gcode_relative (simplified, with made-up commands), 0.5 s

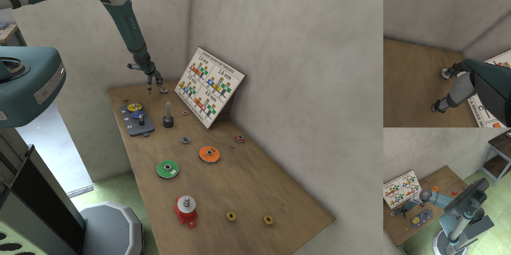R 439 501 67, -1 -1 -100, 62 78 -1, 82, tips 15 -2 124, 24 95 126, 6 95 125. Base. Camera 373 -461 571, 24 73 -64, 97 -25 8

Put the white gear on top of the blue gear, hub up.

G91 G1 X49.4 Y52.5 Z-16.9 A0.4 B-0.1 C-0.3 S82.5
